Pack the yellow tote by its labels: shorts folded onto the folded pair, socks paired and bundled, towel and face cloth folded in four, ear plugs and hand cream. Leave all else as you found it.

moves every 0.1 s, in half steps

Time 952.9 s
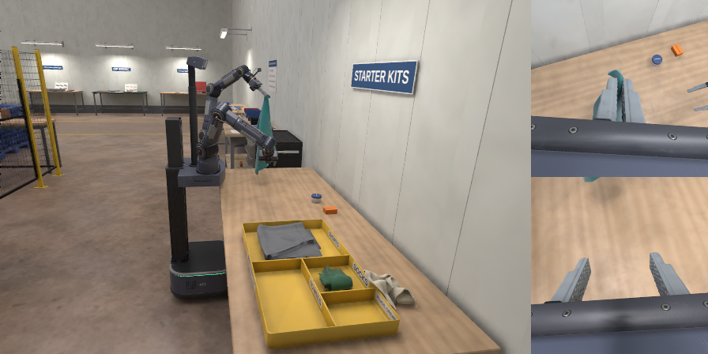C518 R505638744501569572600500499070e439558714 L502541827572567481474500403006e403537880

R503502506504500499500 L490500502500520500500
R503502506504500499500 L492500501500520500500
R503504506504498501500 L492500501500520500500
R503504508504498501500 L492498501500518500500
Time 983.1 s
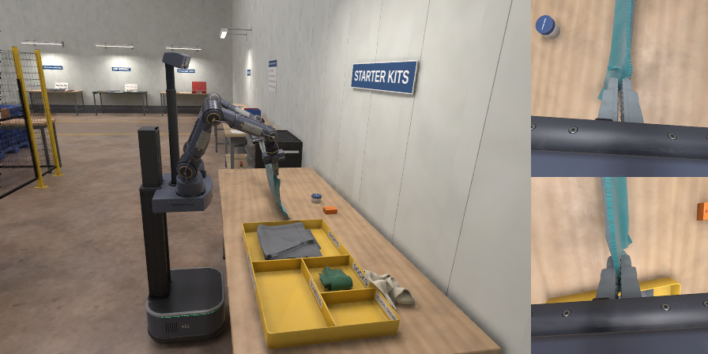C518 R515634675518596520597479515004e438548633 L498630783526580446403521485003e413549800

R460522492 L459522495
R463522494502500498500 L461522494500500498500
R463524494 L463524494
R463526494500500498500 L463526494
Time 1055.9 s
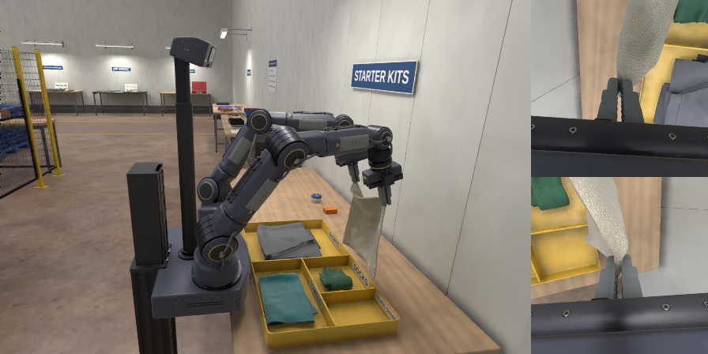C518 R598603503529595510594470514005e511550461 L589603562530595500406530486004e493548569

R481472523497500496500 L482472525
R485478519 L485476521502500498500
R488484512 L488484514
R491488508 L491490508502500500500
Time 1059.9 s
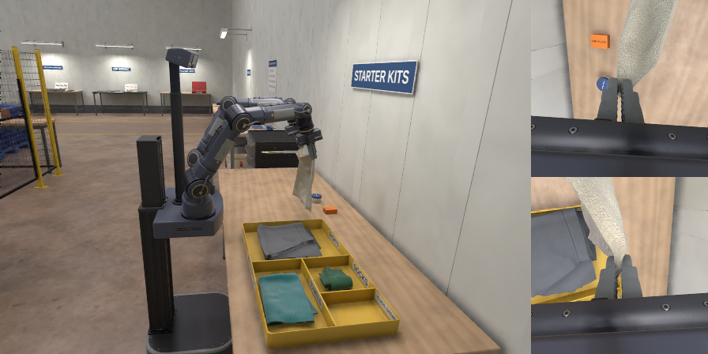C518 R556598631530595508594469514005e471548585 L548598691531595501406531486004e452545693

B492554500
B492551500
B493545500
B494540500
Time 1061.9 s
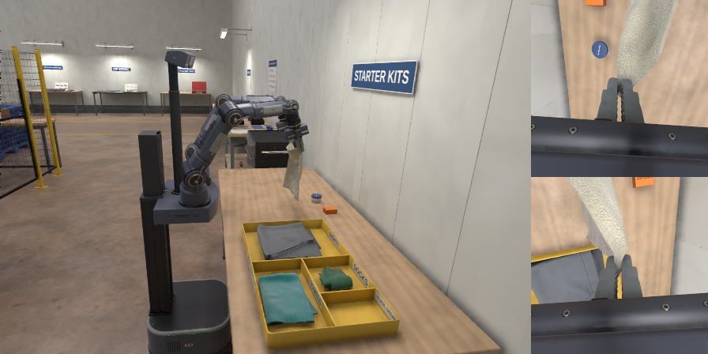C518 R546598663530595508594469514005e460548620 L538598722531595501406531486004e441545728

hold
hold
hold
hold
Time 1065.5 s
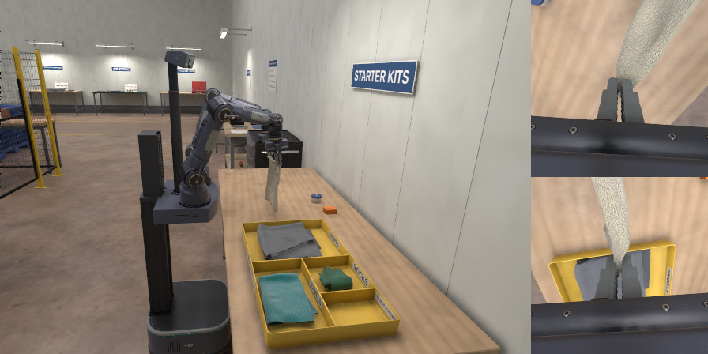C518 R517618662513599500598487516005e450543615 L507620728513599503416513447004e425539734

R465514498497500507500 L466516501497488507500
R469512497 L468514503499490506500
R475508498499500504500 L474512502499492504500
R484504499 L482508501
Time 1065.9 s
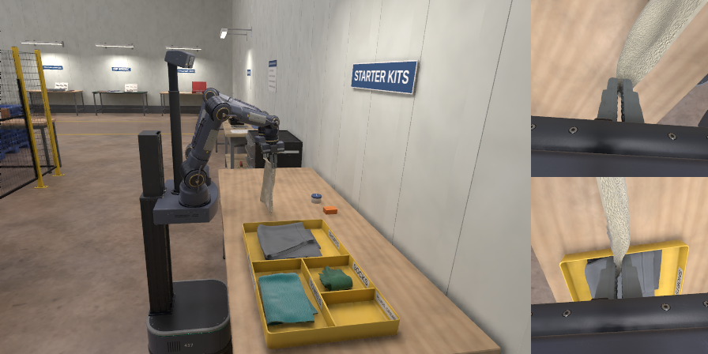C518 R512621662510600499598490516005e448542614 L501623729509600503420509441004e423538735

R488502500498500502500 L488504500498496500500
hold
hold
hold
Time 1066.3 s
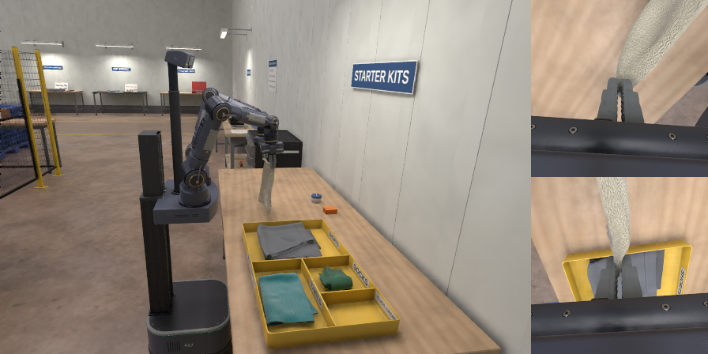C518 R511621662509600498598491516005e447542614 L501624729509600502421509440004e422538736

hold
R498500498
hold
hold
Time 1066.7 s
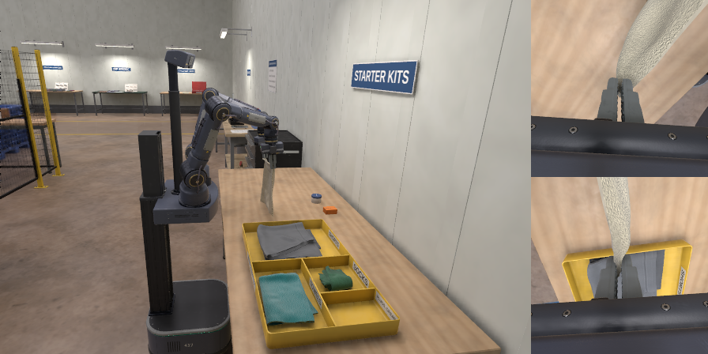C518 R511621662509600498598491516005e447542614 L501624729509600502421509440004e422538736

R498498500
hold
hold
hold
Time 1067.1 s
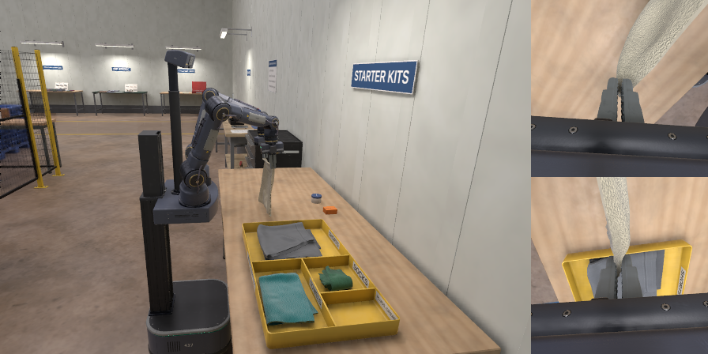C518 R511621662509600498598491516005e447542614 L501624729509600502420509440004e422538736

hold
hold
hold
hold
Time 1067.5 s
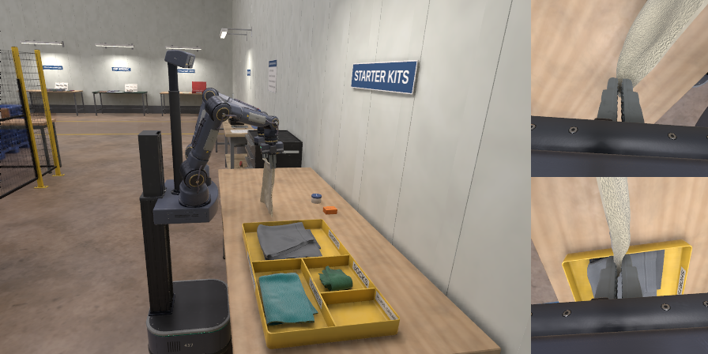C518 R511621662509600498598491516005e447542614 L501624729509600502420509440004e422538736

hold
hold
hold
hold
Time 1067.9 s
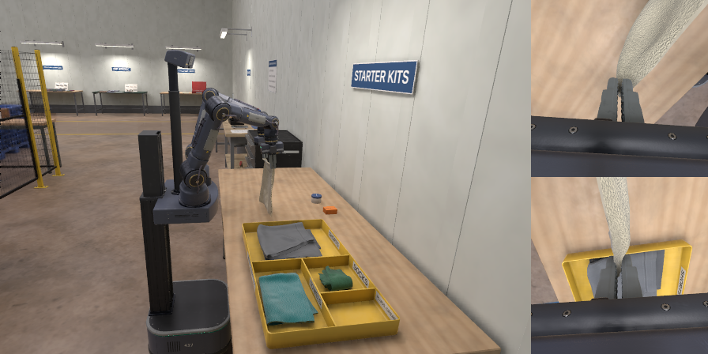C518 R511621662509600498598491516005e447542614 L501624729509600502420509440004e422538736

hold
hold
hold
hold
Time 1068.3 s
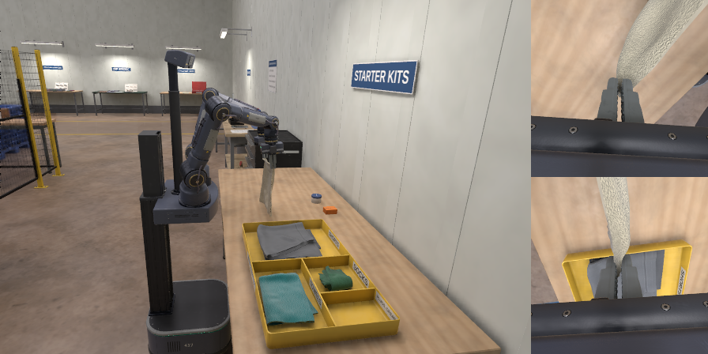C518 R511621662509600498598491516005e447542614 L501624729509600502420509440004e422538736

hold
hold
hold
hold
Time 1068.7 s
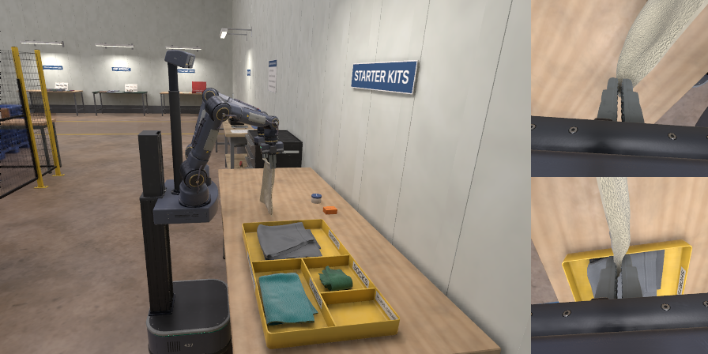C518 R511621662509600498598491516005e447542614 L501624729509600502420509440004e422538736

hold
hold
hold
hold
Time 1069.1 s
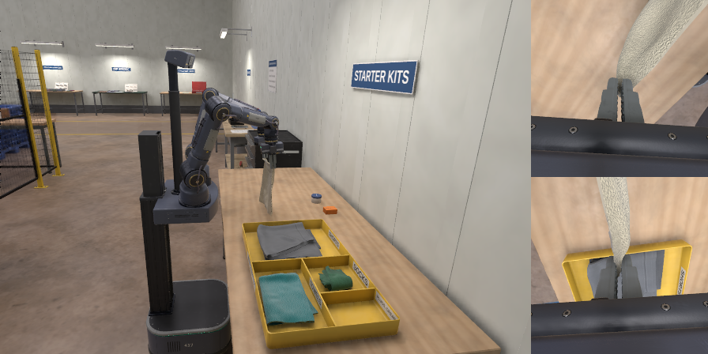C518 R511621662509600498598491516005e447542614 L501624729509600502420509440004e422538736

hold
hold
hold
hold
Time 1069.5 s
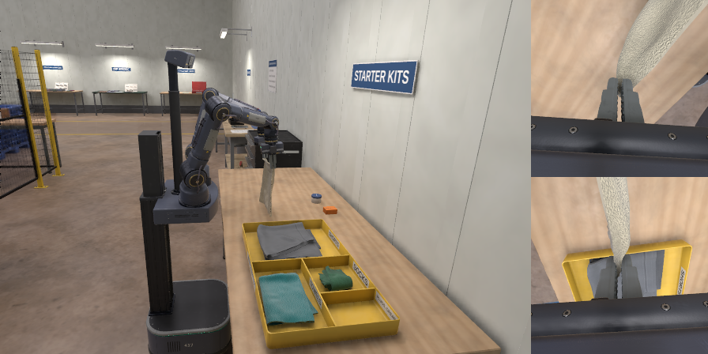C518 R511621662509600498598491516005e447542614 L501624729509600502420509440004e422538736

hold
hold
hold
hold
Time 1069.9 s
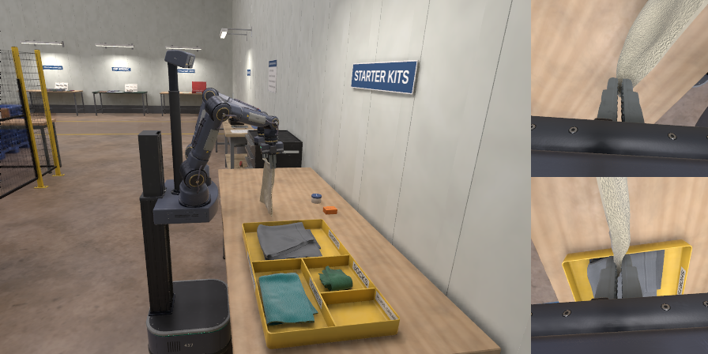C518 R511621662509600498598491516005e447542614 L501624729509600502420509440004e422538736

hold
hold
R500502500 L498502500
R502506500500500502500 L502506502498500502500
R506512501499500506500 L507512503497498505500
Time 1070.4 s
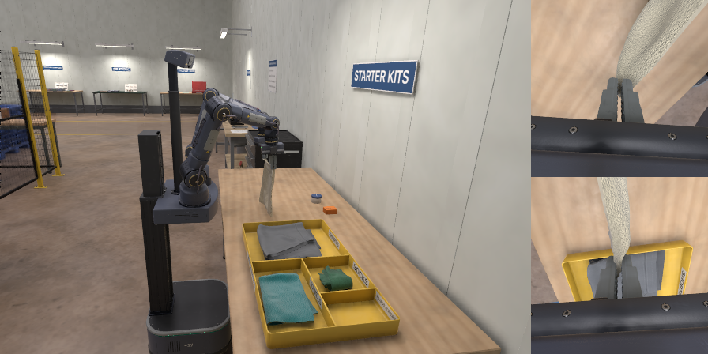C518 R511622662508600498598492516005e448542614 L501625729508600501421507440004e423538735

R512518502499500508500 L511518502497498507500
R518522501499500508500 L517522503495496507500e538512484
R523524502498500511500 L523526504493494507500e546516482
R525524504 L527526504495496505500
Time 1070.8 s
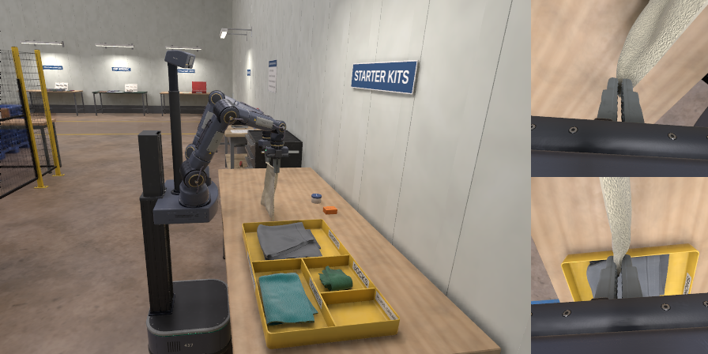C518 R515627662501600497599499516005e455546618 L505630729503600498422501437004e431541733

R529526505499500504500 L529524505497496505500
R533522505 L531522505498494502500
R533520505500500502500 L533522505498494500500
R533522505500502502500 L533522505498496500500
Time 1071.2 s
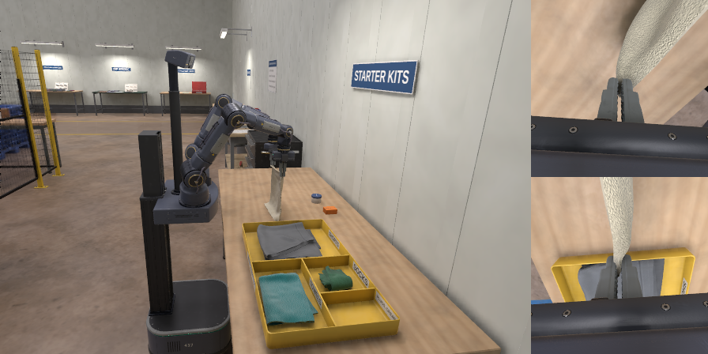C518 R524633664498600496599502516005e463550621 L513636731501600496425498434004e440545731

R534524507500500502500 L534522507498496502500
R534524507500500502500 L534522507498496500500
R531522505 L531524505498496498500
R529524503500500500500 L531524505498494500500
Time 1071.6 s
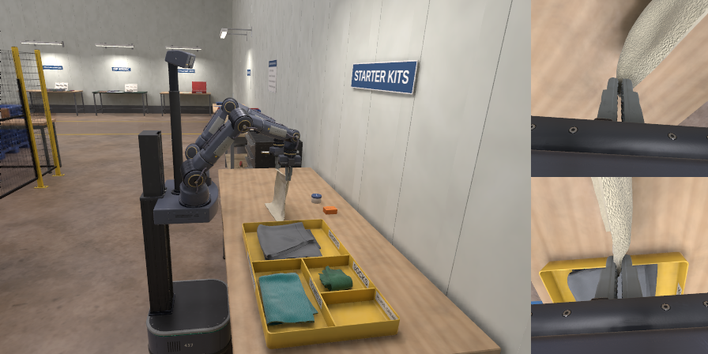C518 R532638665497600496599504515005e470556625 L521641732500600494427496432004e448550730

R529526503 L531526505498494500500
R531528505500500502500 L531526505
R531526505 L529526505500496498500
R529526505 L529526503498494498500
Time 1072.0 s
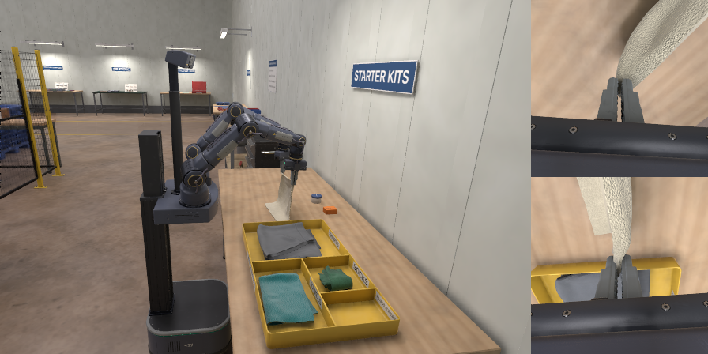C518 R539645666495600496599505515005e477562628 L529648733500600493430495429004e456556730

R529526503 L529528503
R529528503500500498500 L529528505500496498500
R531528505499500496500 L529528505501496496500
R529528505 L529526505503496495500
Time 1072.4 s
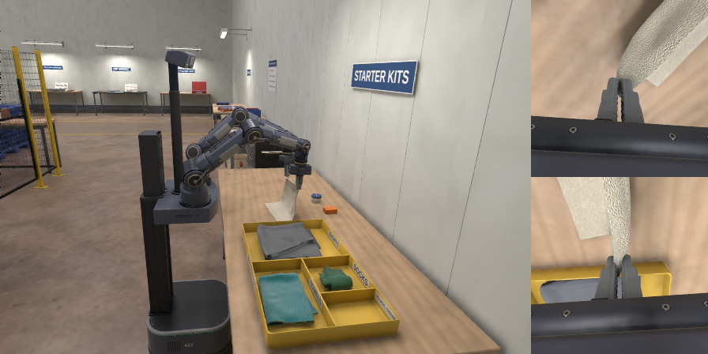C518 R546651667497600496599504515005e482568631 L536654734502600493432496427004e462562730

R529528505501500496500 L529528505503496495500
R529528505501500496500 L529528505
R527526504499500496500 L527526504501496496500
R523524502499500496500 L523522504
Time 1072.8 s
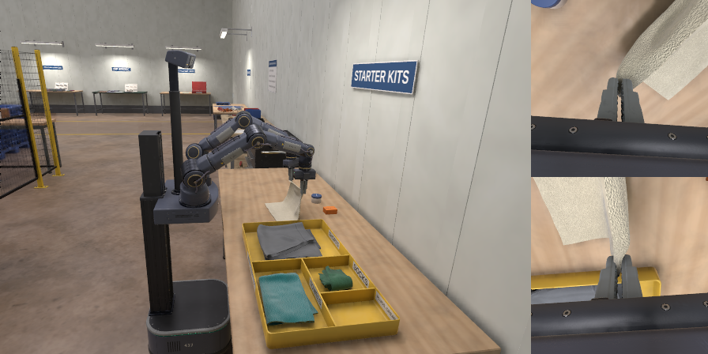C518 R553658668499600496599501515005e486575634 L542661735504600495434499425004e468569730

R517518503501500496500 L516518501502498498500
R511512502 L510512500
R506504501 L506506501
L500500502500500498500
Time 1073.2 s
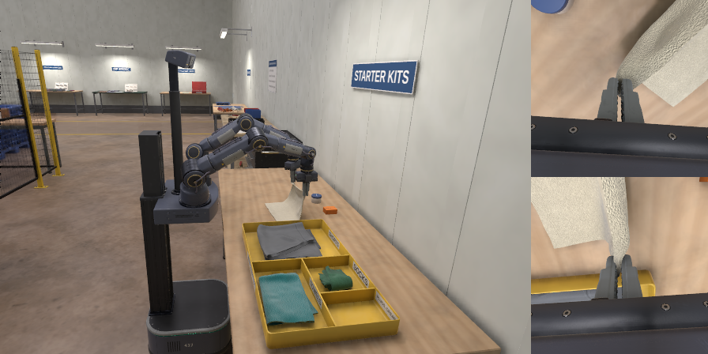C518 R556660669501600497599500515005e488578635 L545663736505600495434500425004e470572729

L498500500
hold
hold
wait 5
R494500499 L494498499500498500500
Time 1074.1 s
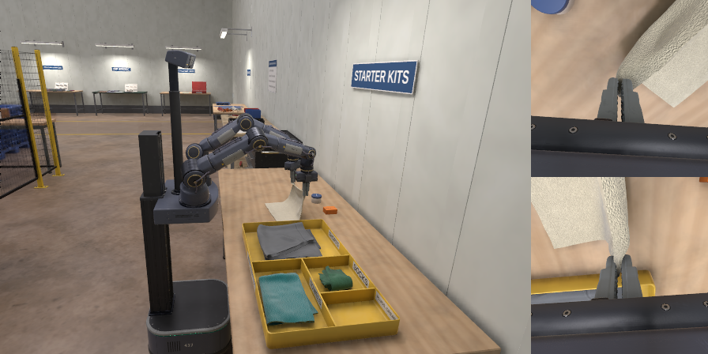C518 R555660669501600497599500515005e488578635 L545663736505600495434500425004e470572730

R491502497500500498500 L489498498500496500500
R485504494499498494500 L483500497500494500500
R479506495501498494500 L475502496500492500500e492488489
R475506494501498492500 L469504495500492500500
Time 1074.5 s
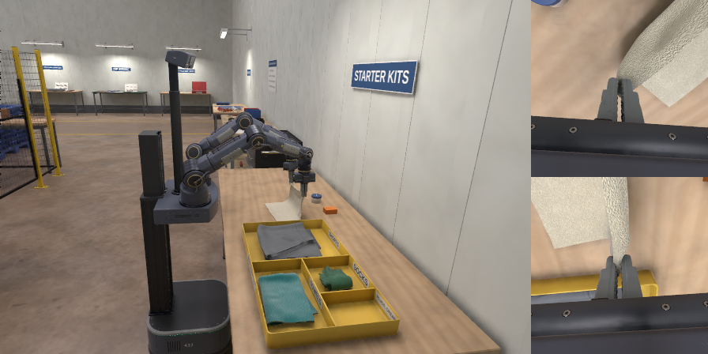C518 R553661668504600497599497516005e486575634 L542664735505600495437500422004e468570728

R472510490500498490500 L465506494500490500500
R470512491500496490500 L463508494500488500500
R468512493501496492500 L464508492500488500500
R470510493500498490500 L464508492500488500500
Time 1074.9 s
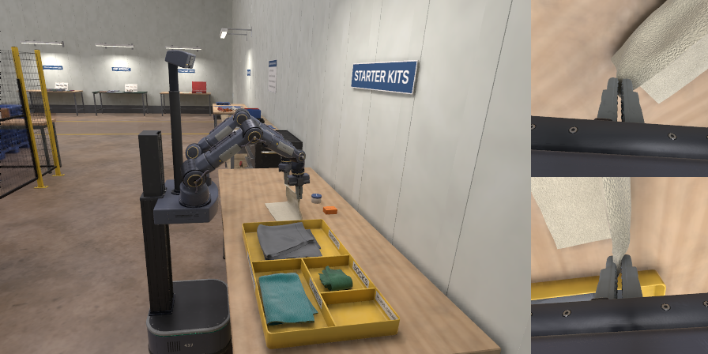C518 R547664666511599497598490519005e482568631 L534666734506600496444500417004e465565727

R470512493498498490500 L462510492502486500500
R470514493498498490500 L462512492502486500500
R470514491500498490500 L464512492500486500500
R470514491500498490500 L465514494500484500500
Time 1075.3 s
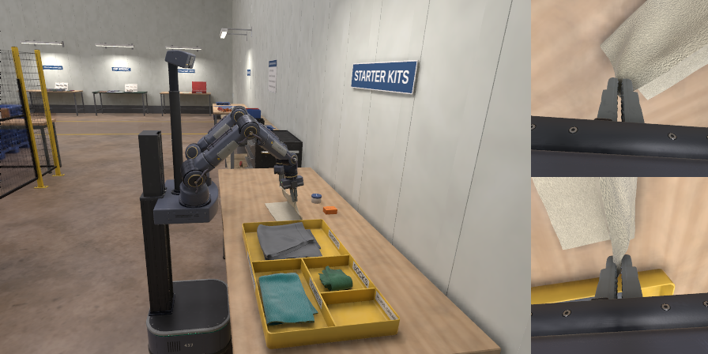C518 R541667665519598497596482520005e478563630 L527668732506600497453500412004e461561725

R470516493500498490500 L466516491500484500500
R473516494500498490500 L468516491500486500500
R474518492499498492500 L468516491500486500500
R476520492499498492500 L468518493500486500500
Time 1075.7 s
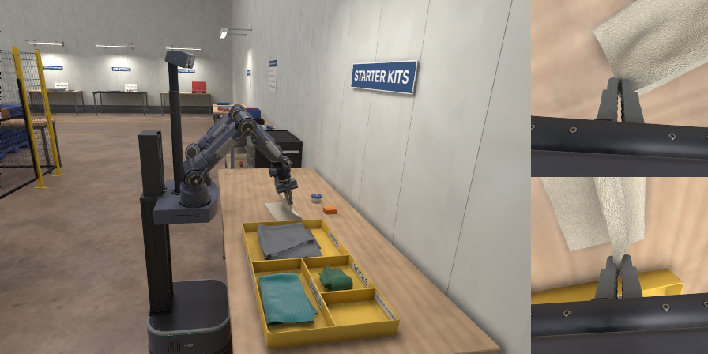C518 R535671663526597497595476522005e475560631 L520672730507600498463500407004e460559722

R476520492499500492500 L470520493500488500500
R479520493501500492500 L472522492500490500500
R479524493501500492500 L470526493500490500500
R479526493499500492500 L473526494500488500500
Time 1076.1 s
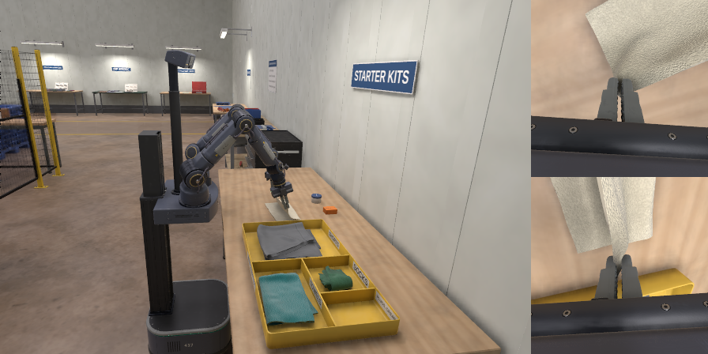C518 R531677661531595497593470522005e473558636 L514678728507600498472500404004e459559721

R481526495499500492500 L475526494500488500500
R483524497499500492500 L479524495500490500500
R487520496499500494500 L483520495500492500500
R491512497499500496500 L487514496
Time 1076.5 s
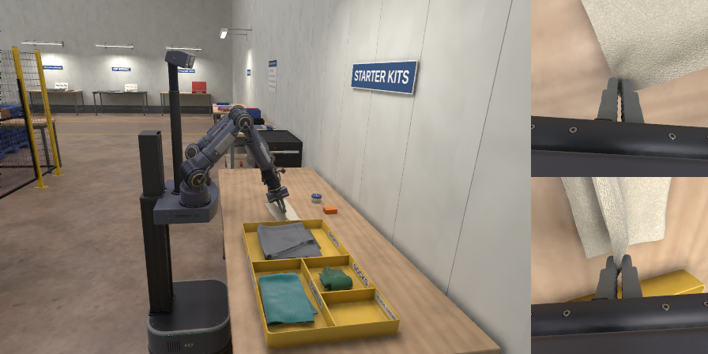C518 R527682660536593496591465522005e471559646 L509683727507600499479500402004e461561719

R493506497 L491508497500498500500
R496502499500500498500
R498500498
hold
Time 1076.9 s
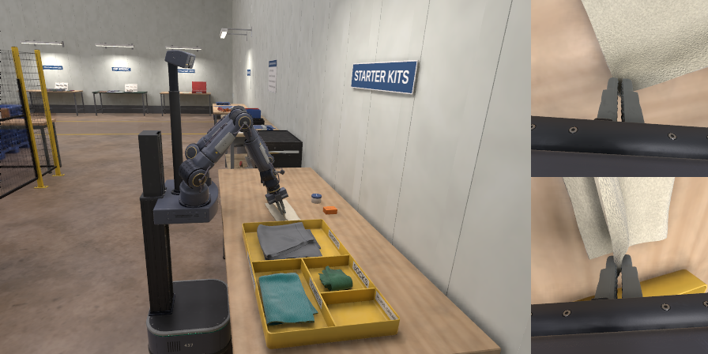C518 R527683660538593496591464522005e470559649 L508685727507600499480500402004e461561719

hold
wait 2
R496504499 L496504499500496500500
R492508499 L494510499500494500500e507508491
R489514498500500498500 L489514498500494500500e509510491
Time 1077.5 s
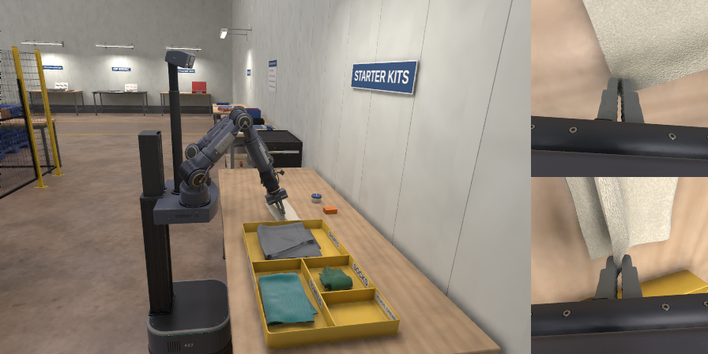C518 R526684660538593496591464522005e470560650 L508686727507600499483500402004e461562718

R487518496 L488516498500492500500e509510494
R487518496499500496500 L488518498500492500500e510510496
R487520496 L488518498500492500500e510512496
R488520498 L489518498500490498500
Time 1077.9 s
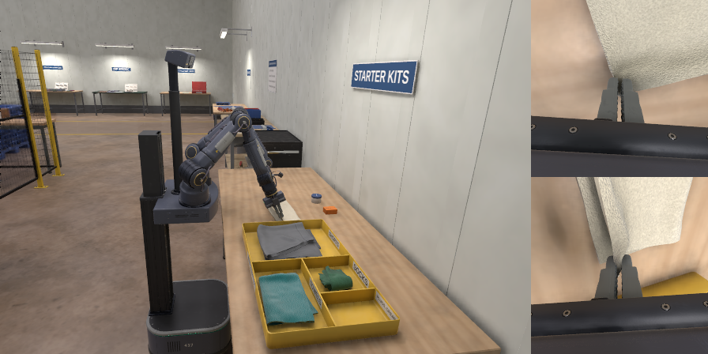C518 R524689659540592496590462523005e468563661 L506690726507600499488500401004e463563717

R487518496500500498500 L489518496500490500500
R489514496499500496500 L489516496500494500500
R491510497 L491510497500496500500
L494504501
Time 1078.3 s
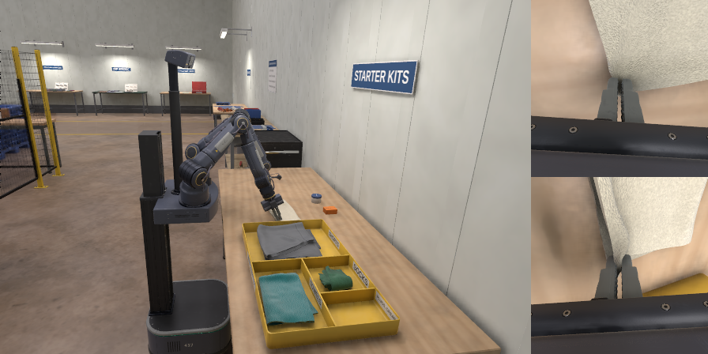C518 R522692659541591496589461522005e466567670 L504693726507600500494500400004e464565716

hold
R498500498
hold
R498498500500500500507 L500500498500500500506
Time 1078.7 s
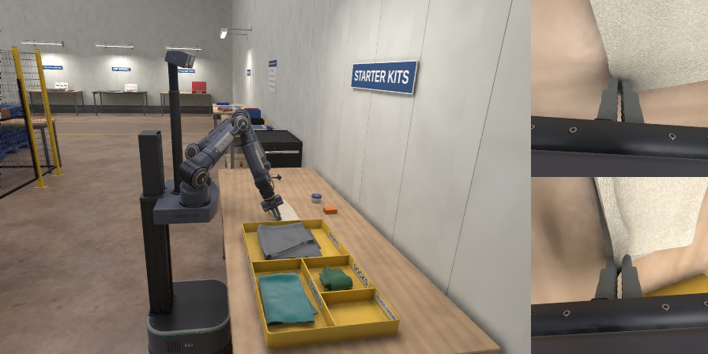C518 R522693659541591496589461522005e466568670 L504693726507600500494500400004e465565716

R498498500
hold
L498498500
R498498498500500500516 L498498500500500500512
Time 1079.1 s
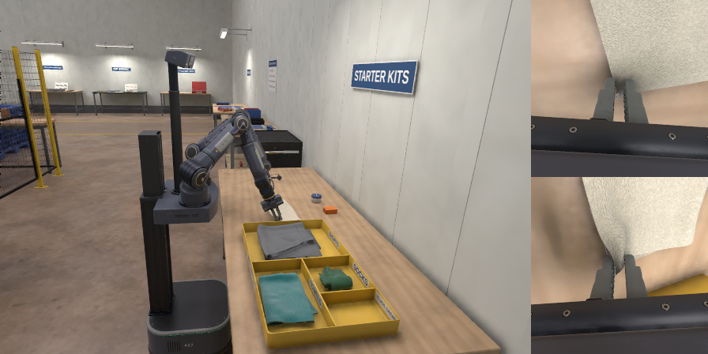C518 R522692659541591496589461522012e466568670 L504694726507600500494500400010e465566716

hold
hold
hold
R498500500500500500512 L498498498500500498510
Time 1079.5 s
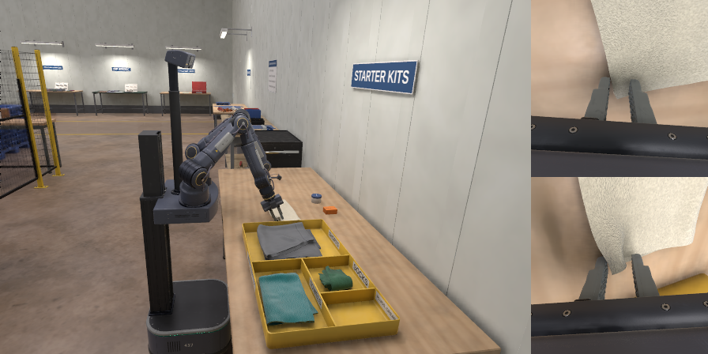C518 R522692659541591496589461522028e466568670 L504694726507600500494500400022e465566716

hold
hold
hold
hold
R493492497 L498492500
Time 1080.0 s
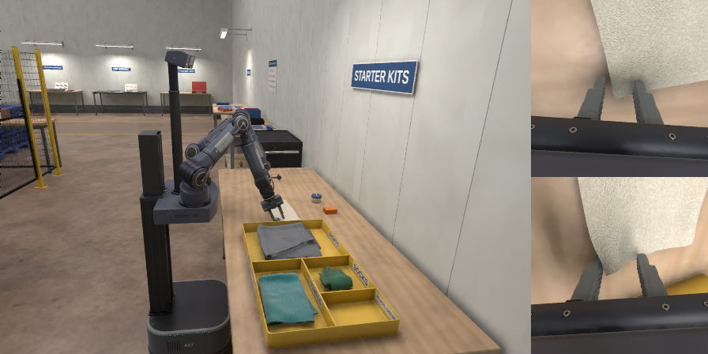C518 R521692659541591496589461522040e466568670 L504693726507600499494500400032e465565717

R489484496 L498484502
R483476497503500504500 L496474503
R481472497501500506500 L495468505
R485470496501500506500 L493468505500498502500
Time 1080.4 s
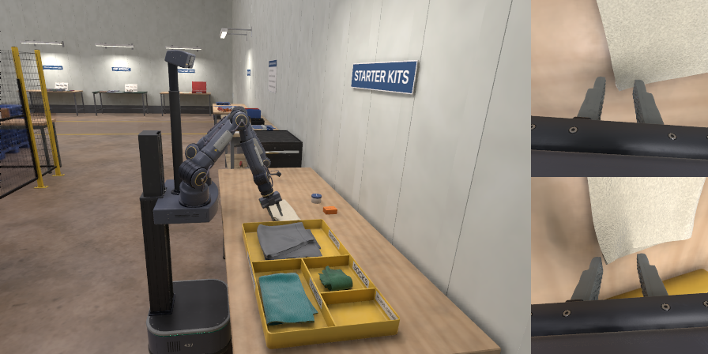C518 R518687658538592496590464522040e465562663 L503688727507600499494500400032e462562717

R489468498501502508503 L493466505
R494466499502504510500 L493466505500498500500
R496466501502506510504 L491468506500496500500
R494466503504506512500 L491468508500496502500
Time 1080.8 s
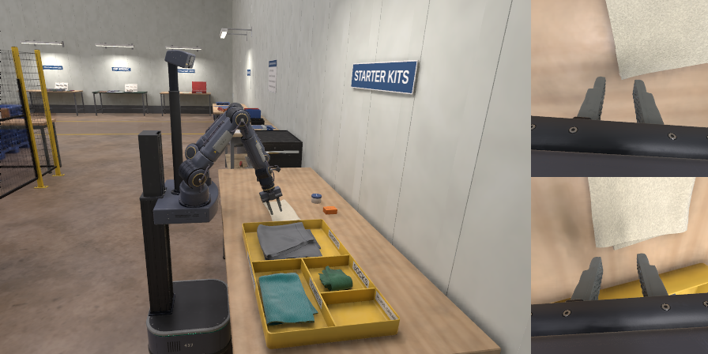C518 R517680658531595496594470519040e467555644 L502681728506600499497500400032e457557717

R493466505504506512505 L491468509
R494472503501506508500 L491474508500498502500
R496480503501504506500 L491482506
R498488502 L494492503
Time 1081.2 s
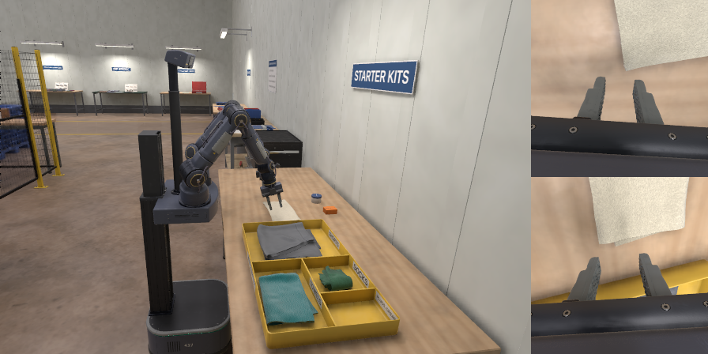C518 R517675659525597497596475515045e467553633 L500676730505600500498500400032e453554717

R498496500
hold
L498498500
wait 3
R498498502500502500500 L496496503
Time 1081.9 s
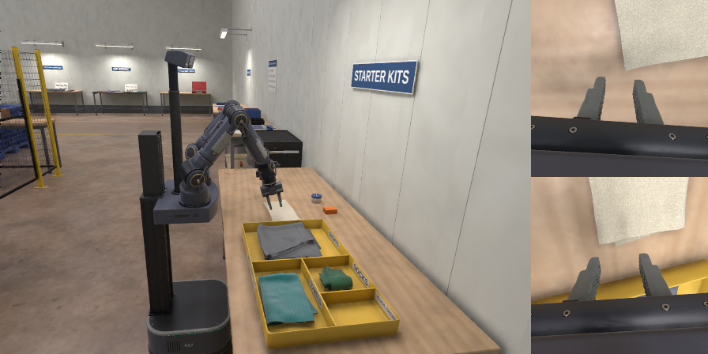C518 R516675659525597497596475515045e467553633 L500676730505600500498500400032e453554717

R501498506500506502503 L495494505
R502500510500512502500 L491490508500498500500
R502500512503516504504 L488488512
R503498518503522504500 L484484517500498500500
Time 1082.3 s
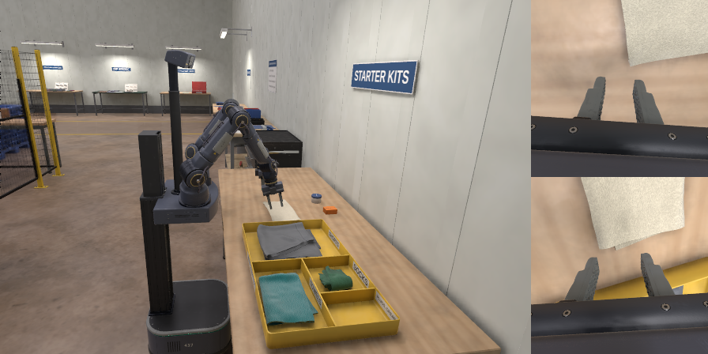C518 R517675661523597496597477504049e468554634 L498674732505600500499500400032e451552718

R504500522503528504503 L481480519500498502500
R506500525503528506500 L479478520500496502500
R506500525505530505500 L477478520
R506502523505530505500 L477480520500498502500
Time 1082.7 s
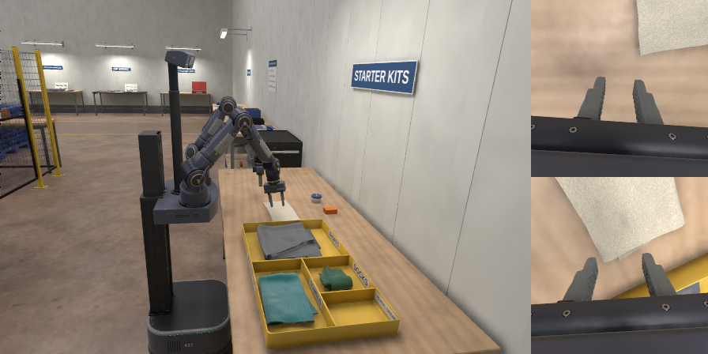C518 R519675667518598494597481482052e470556638 L494669736504600500501500400032e447549721

R504500524503530506505 L477480522500496502500e482488503
R504500526503530506500 L477480522
R504502526503530506500 L475482520500496502500
R504502526505530505500 L475484520
